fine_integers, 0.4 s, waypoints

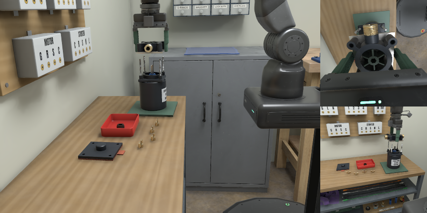R 531 0 235, 0 0 -100, -100 10 0, 94. Camera 439 1136 370, 6 -95 -30, -100 -5 -3
53068,46,23519,21078,-23280,-64,9383

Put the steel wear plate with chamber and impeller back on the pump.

53167,-1223,22705,21014,-23320,-36,8374
